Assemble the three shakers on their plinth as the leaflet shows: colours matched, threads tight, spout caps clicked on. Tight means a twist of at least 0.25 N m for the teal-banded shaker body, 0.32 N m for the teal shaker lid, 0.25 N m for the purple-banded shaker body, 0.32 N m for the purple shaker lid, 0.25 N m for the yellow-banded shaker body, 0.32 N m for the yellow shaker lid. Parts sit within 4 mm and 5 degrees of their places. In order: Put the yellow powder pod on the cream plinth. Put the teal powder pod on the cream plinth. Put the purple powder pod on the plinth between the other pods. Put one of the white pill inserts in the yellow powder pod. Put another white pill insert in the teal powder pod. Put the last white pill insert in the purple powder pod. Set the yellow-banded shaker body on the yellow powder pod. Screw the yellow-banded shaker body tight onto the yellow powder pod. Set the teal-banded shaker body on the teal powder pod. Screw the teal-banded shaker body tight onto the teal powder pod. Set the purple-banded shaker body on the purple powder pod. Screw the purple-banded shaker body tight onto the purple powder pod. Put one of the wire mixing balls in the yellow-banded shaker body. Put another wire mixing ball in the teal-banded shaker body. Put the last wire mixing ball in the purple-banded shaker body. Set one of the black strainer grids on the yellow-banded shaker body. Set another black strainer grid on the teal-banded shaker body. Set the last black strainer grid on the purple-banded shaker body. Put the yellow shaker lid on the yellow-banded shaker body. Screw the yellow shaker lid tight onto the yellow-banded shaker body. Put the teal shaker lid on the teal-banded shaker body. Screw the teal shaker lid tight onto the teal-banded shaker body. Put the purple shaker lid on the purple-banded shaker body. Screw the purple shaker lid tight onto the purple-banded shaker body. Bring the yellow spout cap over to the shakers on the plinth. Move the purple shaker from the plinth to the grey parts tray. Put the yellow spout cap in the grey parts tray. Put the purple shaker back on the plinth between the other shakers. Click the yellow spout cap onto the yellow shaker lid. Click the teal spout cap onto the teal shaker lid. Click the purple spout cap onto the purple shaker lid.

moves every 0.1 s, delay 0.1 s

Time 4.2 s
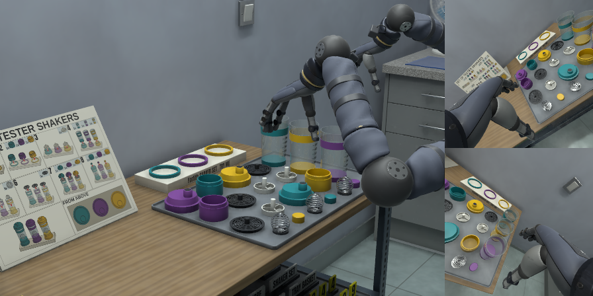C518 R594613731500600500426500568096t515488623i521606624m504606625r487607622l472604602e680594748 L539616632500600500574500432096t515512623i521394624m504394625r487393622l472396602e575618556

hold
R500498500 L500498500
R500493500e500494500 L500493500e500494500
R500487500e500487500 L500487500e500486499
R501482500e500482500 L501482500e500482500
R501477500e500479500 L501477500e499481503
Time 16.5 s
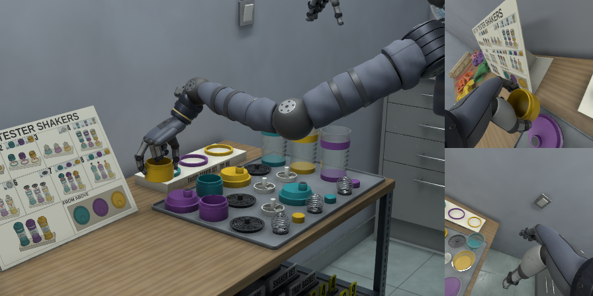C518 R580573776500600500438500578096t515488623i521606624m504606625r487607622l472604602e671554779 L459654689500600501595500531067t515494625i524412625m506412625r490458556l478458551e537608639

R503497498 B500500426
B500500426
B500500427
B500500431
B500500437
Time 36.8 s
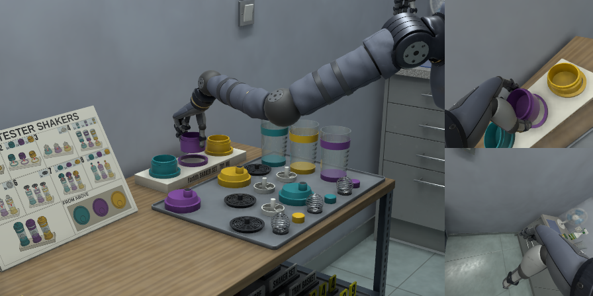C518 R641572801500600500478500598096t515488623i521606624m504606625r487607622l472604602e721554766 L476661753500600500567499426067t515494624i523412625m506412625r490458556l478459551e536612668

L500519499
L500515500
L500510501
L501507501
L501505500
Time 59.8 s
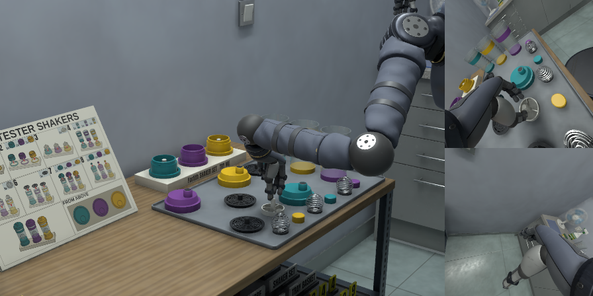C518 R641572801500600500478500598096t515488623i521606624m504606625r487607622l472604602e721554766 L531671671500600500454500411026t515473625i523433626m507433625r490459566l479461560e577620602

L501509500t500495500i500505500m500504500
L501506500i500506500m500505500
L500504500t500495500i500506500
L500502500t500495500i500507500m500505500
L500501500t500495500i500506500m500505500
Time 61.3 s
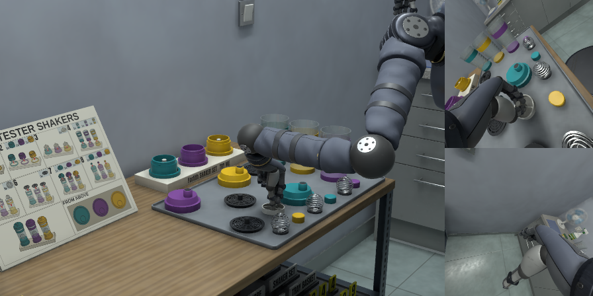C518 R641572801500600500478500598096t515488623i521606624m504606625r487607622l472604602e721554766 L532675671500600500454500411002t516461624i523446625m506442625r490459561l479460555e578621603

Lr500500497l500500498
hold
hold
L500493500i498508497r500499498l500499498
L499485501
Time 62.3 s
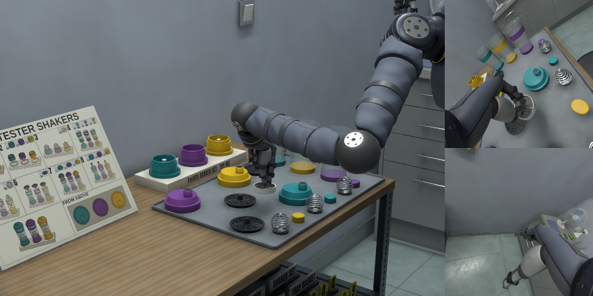C518 R641572801500600500478500598096t515488623i521606624m504606625r487607622l472604602e721554766 L523661684500600500464500407002t516462624i524447625m506442625r490458556l478459551e567620608

L467487548501488500500
L468487548500488500500
L469487548500488500500
L468489548500488501500
L467490548501488501500
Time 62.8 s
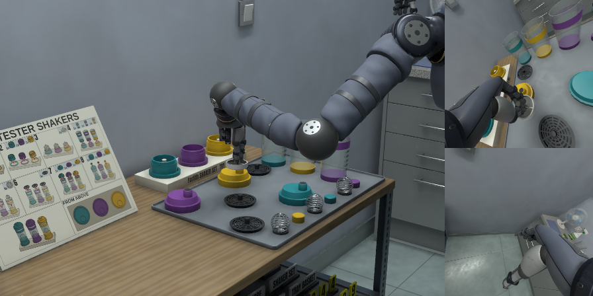C518 R641572801500600500478500598096t515488623i521606624m504606625r487607622l472604602e721554766 L505655710501600500485500401002t516462624i524447625m506442625r490458556l478459551e548617627

L467491548501488501500
L467492548500488501500
L468492549500488501500
L468493549501488501500t500483494r500499500
L469497547501488501500e488488549
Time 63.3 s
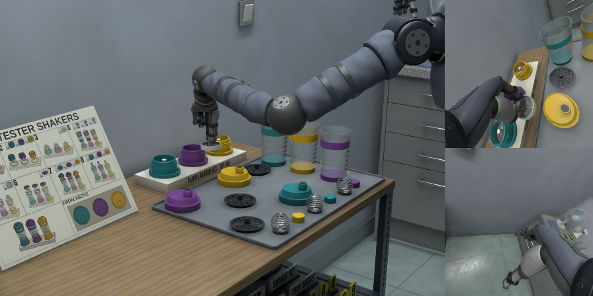C518 R641572801500600500478500598096t515488623i521606624m504606625r487607622l472604602e721554766 L487650737501600500508499400002t516462624i524447625m506442625r490458556l478459551e535609651

L471500543501489501500e493491551
L477501534501492501500e498495544
L485502525501495501500
L493502514500497501500
hold
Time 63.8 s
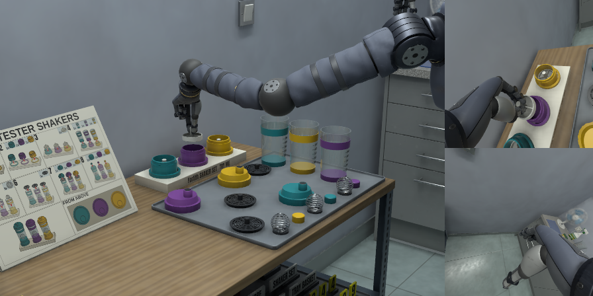C518 R641572801500600500478500598096t515488623i521606624m504606625r487607622l472604602e721554766 L476650752501600500522500402002t515462624i524447625m506442625r490457556l478459551e533606672

hold
hold
L502506499501500501500
L504513499
L504516500
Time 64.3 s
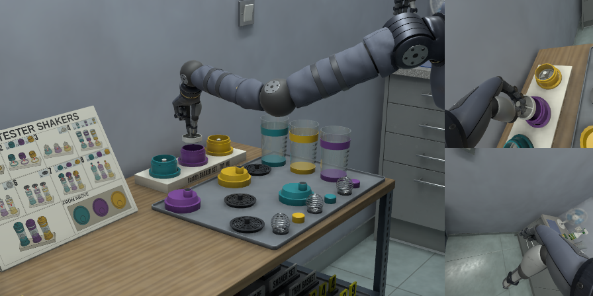C518 R641572801500600500478500598096t515488623i521606624m504606625r487607622l472604602e721554766 L477653752500600501522501402002t515462624i524447625m506442625r490457556l478459551e534607670

L501514500
L500514500
L501515500
L501515500
L500514500
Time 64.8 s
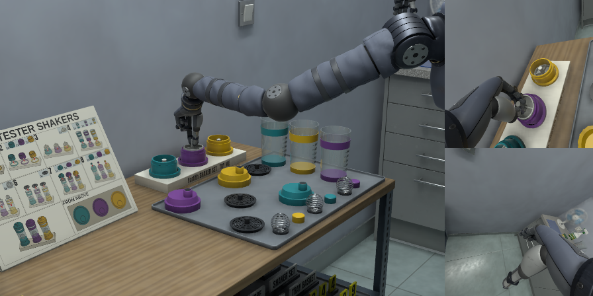C518 R641572801500600500478500598096t515488623i521606624m504606625r487607622l472604602e721554766 L477661752500600501522501402002t515462624i524447625m506442625r490457556l478459551e535610672

L500512500
L500510500
L500508500
L500505500
L500503500
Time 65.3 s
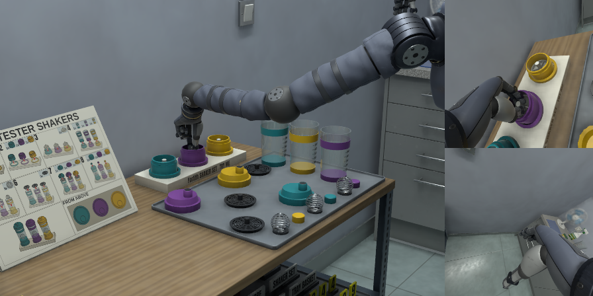C518 R641572801500600500478500598096t515488623i521606624m504606625r487607622l472604602e721554766 L477667752500600501522501402002t515462624i524447625m506442625r490457556l478459551e537611674

hold
hold
Lt501487495i499505498m499509496
Lt500495499i500502500m500503499
Lt500501500i500499500m500499500
Lt500502500i500498500m500498500
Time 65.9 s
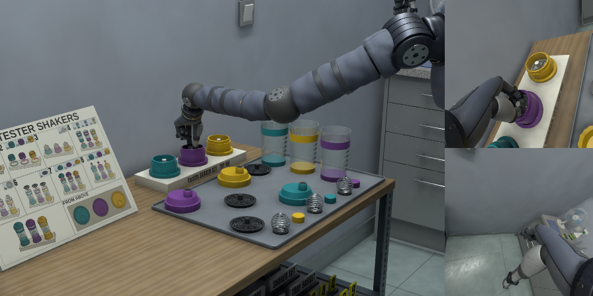C518 R641572801500600500478500598096t515488623i521606624m504606625r487607622l472604602e721554766 L477667752499600501522501402003t515463624i524447626m506442625r490457556l478459551e537612674

Lt500503500i500497500m500496500
Lt500504500i500496500m500495500
Li500496500
Lt500504500m500494501
Li500499500m500493502
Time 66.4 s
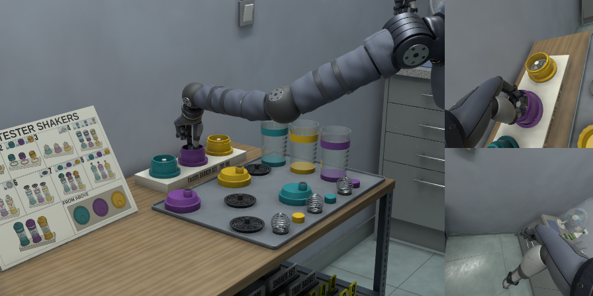C518 R641572800500600500478500598096t515488623i521606624m504606625r487607622l472604602e721554766 L477667752499600501522501402008t515465624i524442625m506441624r490457556l478459551e537612673

Lt500504500m501492502
L500500501m501491503
L500495501t501505501m501490503
L501488501t501506501m500490502
L511478500500501500500m500491502
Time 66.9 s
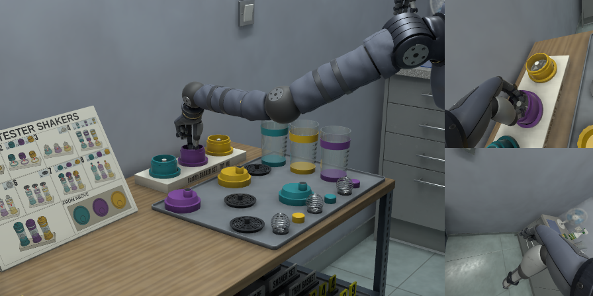C518 R641572801500600500478500598096t515488623i521606624m504606625r487607622l472604602e721554766 L478664753500600501522501402015t515468624i524441625m507434626r490457556l478459551e536611673

L524471499500502500500t500506501i500493500m500493500r500501502l500501501
L538470498500503500500t500511500i500484500m500491499r500501504l501502505
L548472498500503500500t499518500i500478500m500485499l500501504
L553475499500503499500t500524500i500474500m499479500r500501506l500501503
L553475499500503499500t500526500i500474500m500476500r500501505l500501504
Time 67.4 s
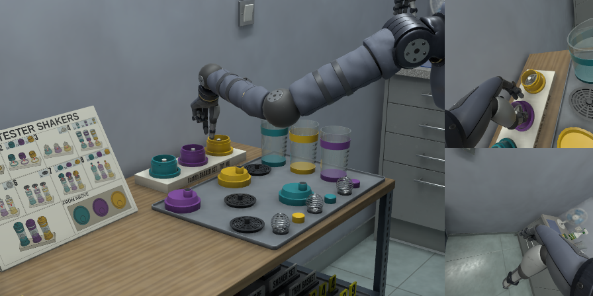C518 R641572801500600500478500598096t515488623i521606624m504606625r487607622l472604602e721554766 L495651752499600501518501402048t515484624i524423626m507419625r490458560l478460555e535610656

L553475499499503499500t500522500i499479500m500479500r500501505l501501504
L553476499499503499500t500516498i499488499r500500502
L554478499500504499500i500493498r500500501
L555482499500504499500i500497499l500500501
L557491499500503499500
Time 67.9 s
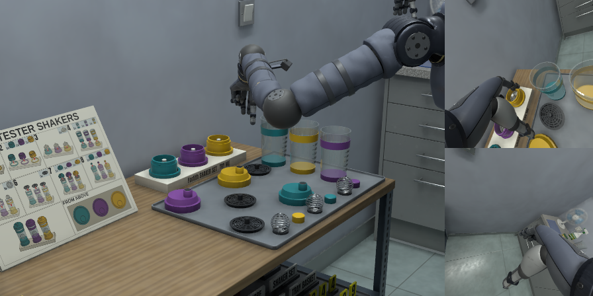C518 R641572801500600500478500598096t515488623i521606624m504606625r487607622l472604602e721554766 L525638751499600501511501401096t515512623i523399626m507394626r490459565l479461559e534608650

L558498499500503499500
L557501499500504500500
L553502499500504500500
L541502499500503499500
L526501499
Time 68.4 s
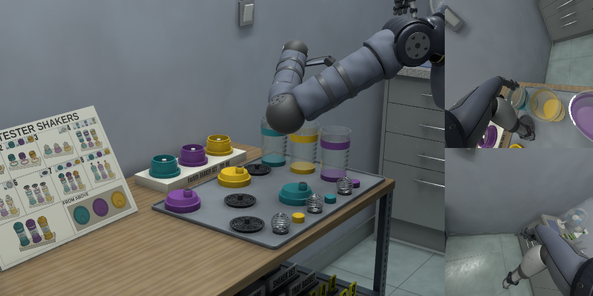C518 R641572801500600500478500598096t515488623i521606624m504606625r487607622l472604602e721554766 L555637751499600501505501400096t515512623i524394624m507394626r490459566l478461559e537613652

L513501500
L504501500
hold
hold
L502506500
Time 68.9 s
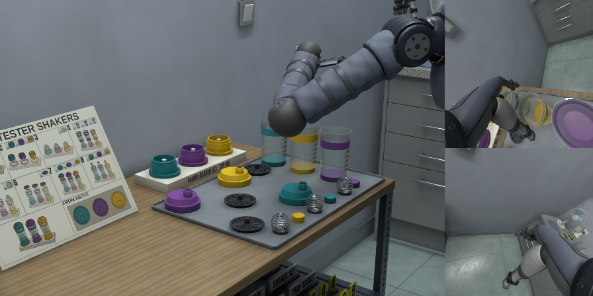C518 R641572801500600500478500598096t515488623i521606624m504606625r487607622l472604602e721554766 L559638751500600501505501400096t515512623i524394624m507394626r490459566l478461559e537614653

L505513500499501500500
L504518500
L501518500
L500515500
L500511499t500491502i500504501m500504500
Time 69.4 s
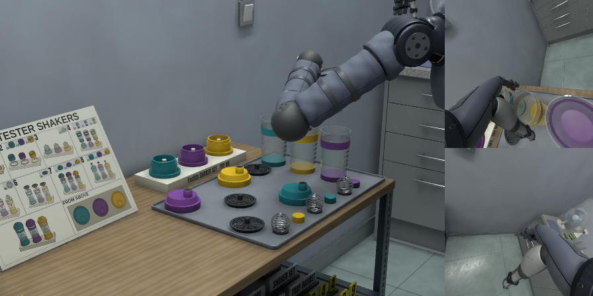C518 R641572801500600500478500598096t515488623i521606624m504606625r487607622l472604602e721554766 L561646751500600500504500400096t515512623i524394624m507394626r490459566l478461559e539617652

L500507500t500490502i500512501m500512500
L500504500i500513501
L500502500t500495500i500504500m500504500
Lt500501500i500498500
Lt500488502i500505501m500506500r500500499l501499499
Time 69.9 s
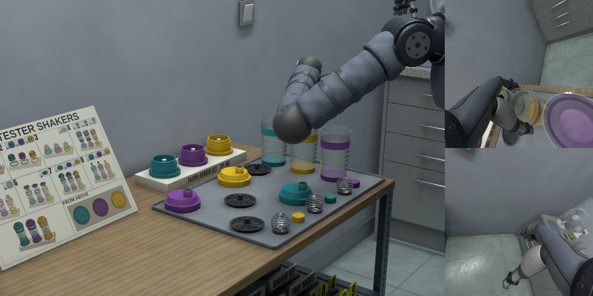C518 R641572801500600500478500598096t515488623i521606624m504606625r487607622l472604602e721554766 L561648751500600500504500400085t515503625i524404626m507403626r490459566l478461559e540618651

Lt501474501i499514501m499514499r500500497l501499498
Lt501462498i499520500m499520498l501500497
Lr500500497l501500497
L500499500i499519500m500520498r500500497
L500493500l500500498
L500484500r500500497l500500498
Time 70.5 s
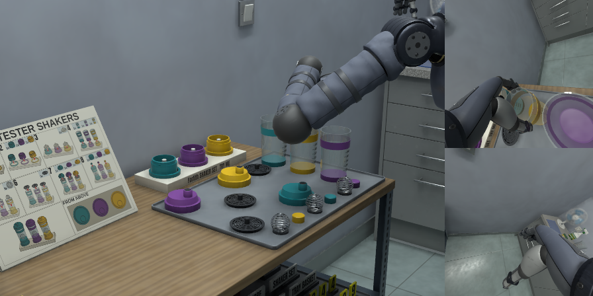C518 R641572801500600500478500598096t515488623i521606624m504606625r487607622l472604602e721554766 L561648751500600500504500400078t515499625i524406626m506405625r490460561l479461556e540617651

L500470500
L501458500r500499497l500499498
L500448500
L499441500500499500500
L497439501500498500500r500499498l500499498
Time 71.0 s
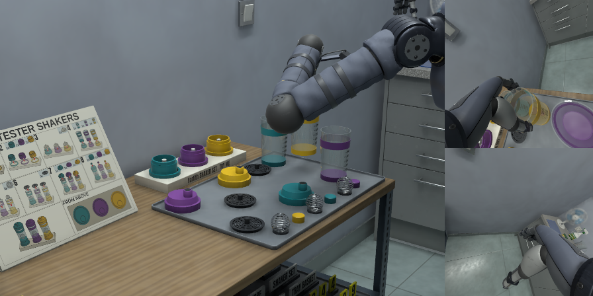C518 R641572801500600500478500598096t515488623i521606624m504606625r487607622l472604602e721554766 L560627751500600500504500400078t515499625i524407626m506405625r490459558l479460553e534609659

L492443504500496499500
L473459511500487499500
L455477518500479500500r499499499l500499500
L446490522500475500500
L444497523500473500500
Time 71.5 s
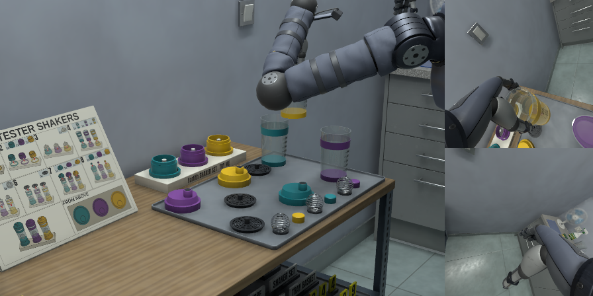C518 R641572801500600500478500598096t515488623i521606624m504606625r487607622l472604602e721554766 L546605756500600500527500404078t515499625i524407626m506405625r490458556l478458551e531600670

L443500523500472501500
L444501523500472501500
L445505523500473501500
L445511523500474501500
L447518522500474501500
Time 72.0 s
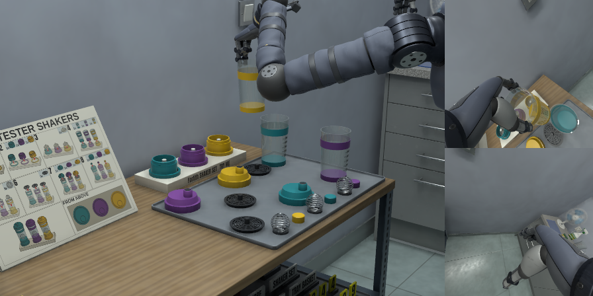C518 R641572801500600500478500598096t515488623i521606624m504606625r487607622l472604602e721554766 L516606769501600499571499430078t515499625i524407626m506405625r490457556l478458551e533598684

L451522520501476502500
L463519515501482502500
L477512509500489502500
L490506504500495502500
L497503501500498501500
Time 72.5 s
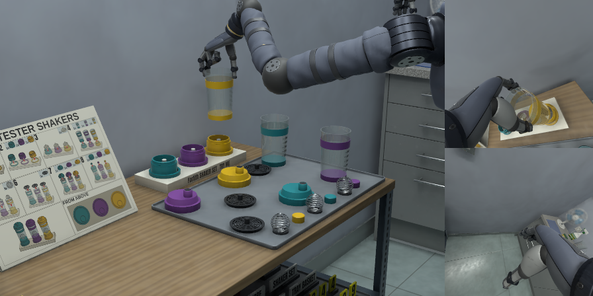C518 R641572801500600500478500598096t515488623i521606624m504606625r487607622l472604602e721554766 L496614777501600499590499457078t515499625i524407626m506405625r490457556l478458551e537597694

hold
hold
L499508502501500499500
L496516503501500497500
L493522501501500495500
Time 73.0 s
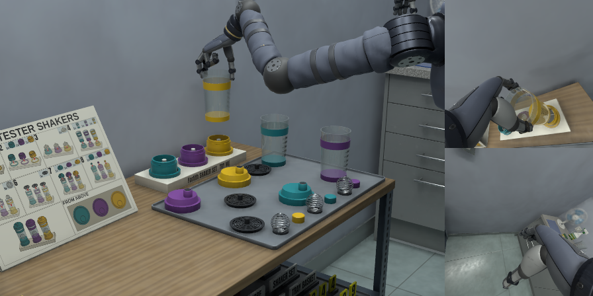C518 R641572801500600500478500598096t515488623i521606624m504606625r487607622l472604602e721554766 L495617777502600500591499458078t515499625i524407626m506405625r490457556l478458551e537598694

L490525499501500494500
L491524499501500495500
L493519499501500497500
L497513499501500498500
L500508500500499499500
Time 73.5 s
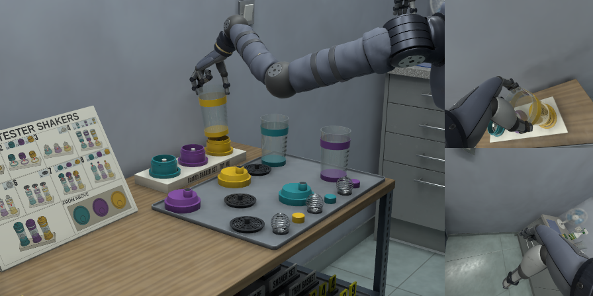C518 R641572801500600500478500598096t515488623i521606624m504606625r487607622l472604602e721554766 L491629777510599502590491457078t515499625i524407626m506405625r490457556l478458551e538601694

L503503500499492500500
L505501501499485500500i497519500m501520498
L505500502498480500500
L504500501497478500500
L506501501497477503500
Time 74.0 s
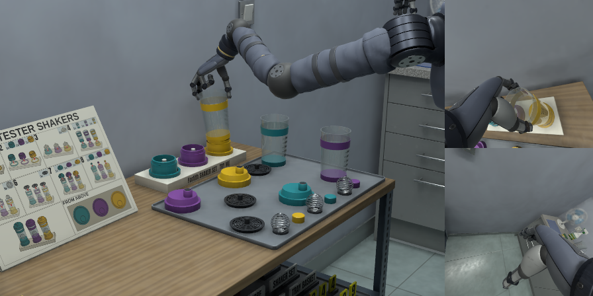C518 R641572801500600500478500598096t515488623i521606624m504606625r487607622l472604602e721554766 L493631778511599502598490480078t515499625i523407626m507405625r490457556l478458551e541601700

L508502501497477506500
L509501502498477507500
L508501502498477507500
L504501501499477504500
L500502500499480501500
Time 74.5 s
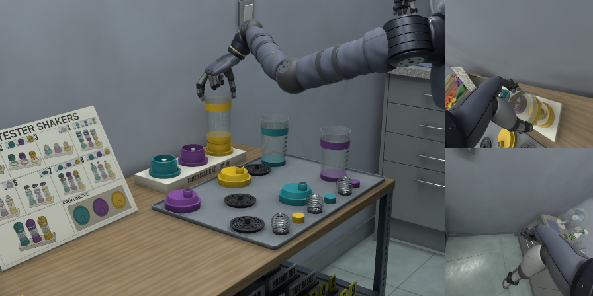C518 R641572801500600500478500598096t515488623i521606624m504606625r487607622l472604602e721554766 L496632779499600501596500528078t515499625i523407626m507405625r490457556l478458551e548600711

L499501499499488500500
L500500499500496500500
hold
hold
hold
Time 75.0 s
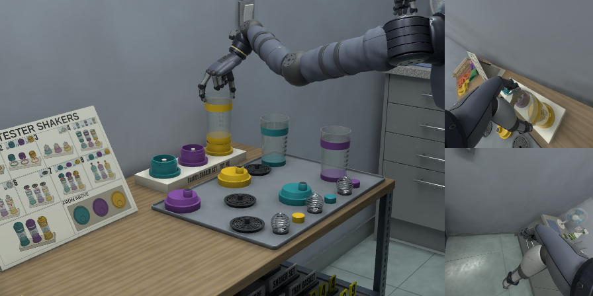C518 R641572801500600500478500598096t515488623i521606624m504606625r487607622l472604602e721554766 L496632778499600501592500539078t515499625i523407626m507405625r490457556l478458551e550597714

L500502498500516500500
L500503496500534500500e478521460
L500503495500544500500e474518451
L499504496499549500500e476511452
L499504498499550500500e479504456
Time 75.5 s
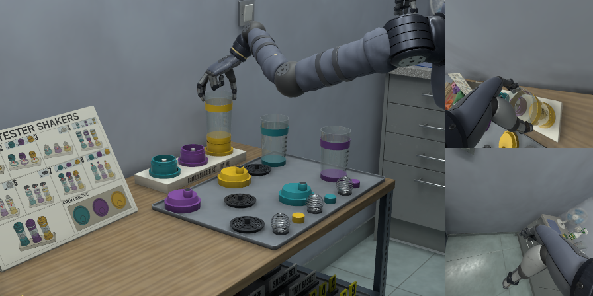C518 R641572800500600500478500598096t515488623i521606624m504606625r487607622l472604602e721554766 L496632777500600500598500480078t516500625i523407626m507406625r490457556l478458551e540604696

L500504500500550500500
L500505500500551500500
L499504499500551500500
L498504499500549500500
L498504500501547500500
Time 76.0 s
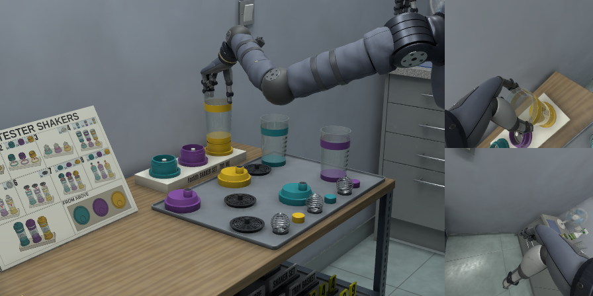C518 R641572800500600500478500598096t515488623i521606624m504606625r487607622l472604602e721554766 L496632777500600499550500413078t516500625i523407626m507406625r490457556l478458551e534601683

L498504500501545500500
L498505501500542500500t499470499i499516501m500516499
L499503501500529500500t499488501i499506501m500507500
L500501501t500501500i500499500m500499500
L500501501500503500500t500502500i500498500m500498500
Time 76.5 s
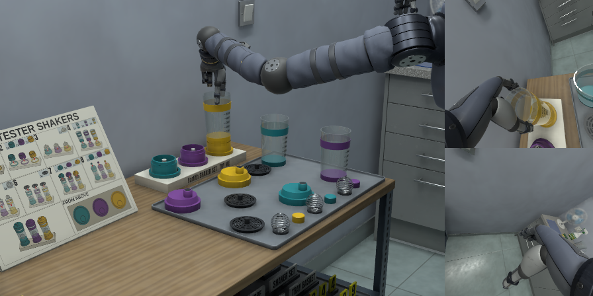C518 R641572801500600500478500598096t515488623i521606624m504606625r487607622l472604602e721554766 L496632777500600500485500401080t516501625i524406626m506405626r490457556l478458551e535596691

L500500500t500502500i500497500m500497500
Lt500503500i500496500m500496500
L500498500501499500500t499508499i500491499m500490500r500500503l501502502
L500497500501486500500i500492499r500501504l500501503
L500496500500470500500t499505499i500495499r500502507l501502505
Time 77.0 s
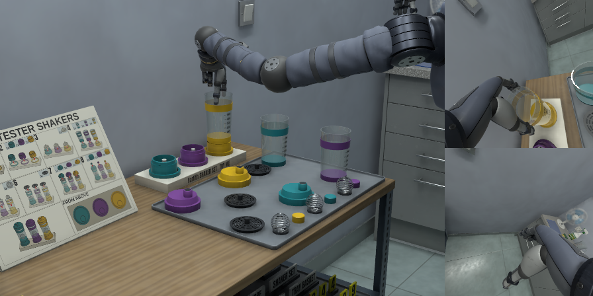C518 R641572801500600500478500598096t515488623i521606624m504606625r487607622l472604602e721554766 L496631777500600501487501401096t516509624i524397625m507397626r490458557l478459552e534597689

L501497500500460500500l500501504
L501498499500455500500r500500504e501512487
L501500500501452500500t500501500r500500502l500500502
L501500501501451500500r500500502
L501500501500450499500l501500502
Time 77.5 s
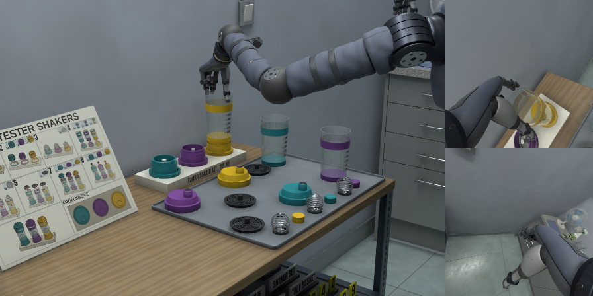C518 R641572801500600500478500598096t515488623i521606624m504606625r487607622l472604602e721553766 L496631777499600501562501422096t515512623i524395624m506393626r490459564l478460557e535603684

L500500501500450499500r500500502
L500500501500450500500
L500501500499449500500
L501502500499452500500
L502503501499456500500t500495502i500502501m500502500
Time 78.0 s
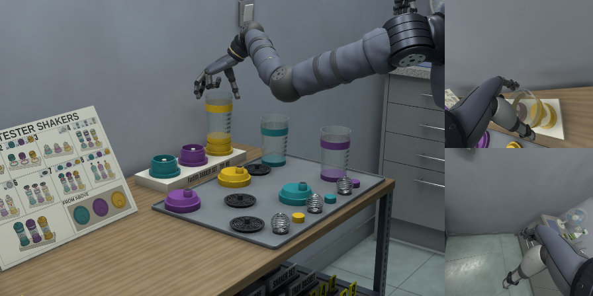C518 R641572801500600500478500598096t515488623i521606624m504606625r487607622l472604602e721553766 L495631777500600501600500504096t515512623i524395624m506393626r490459566l479460559e545602704

L502503500499469500500t500491502i500510501m500510500
Lt500491501i500511501m500512500
L500501499t500490500i500510500m500511500
Lt500495501i500498500m500498500r500500499
Lt500481503i499504502m500504501r500500497l500500498
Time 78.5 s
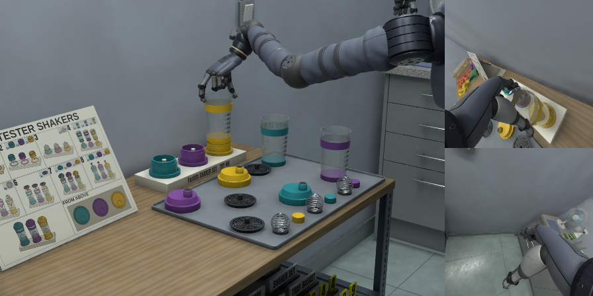C518 R641572801500600500478500598096t515488623i521606624m504606625r487607622l472604602e721553766 L495632777499600501592501538084t515504625i524405625m506404625r490459566l479460559e550598712

Lt500471502i499513503m500512500
Lt501468500i499517502m500515499r500500497l501500497
Lt501468499i499519501m500517499r500500497
Lt501469498l501499498
L500501499r500500497l500500498
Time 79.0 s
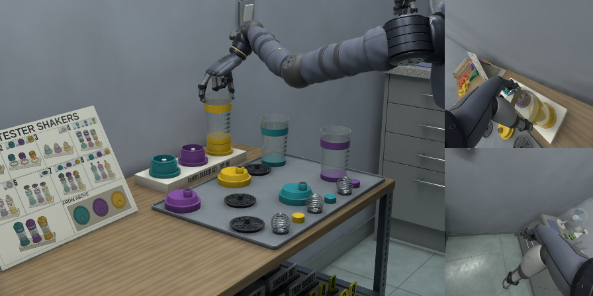C518 R641572801500600500478500598096t515488623i521606624m504606625r487607622l472604602e721553766 L496632777499600500592501538078t515498626i524405626m506404626r490459562l479460556e550598713

Ll500500498
L501501500
Lr500499497l500499498
hold
L500501500500504499500
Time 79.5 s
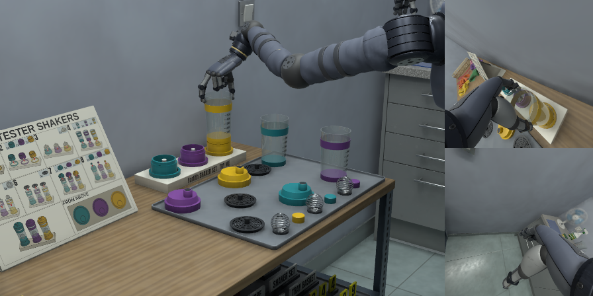C518 R641572801500600500478500598096t515488623i521606624m504606625r487607622l472604602e721553766 L496632777499600500592501538078t515498626i524405626m506404626r490459558l478459553e550599712

L500503500500519499500r500499498l500499499
L500505500500535499500e480517463
L500505498500545499500
L499505498500549499500
L499505499499550499500
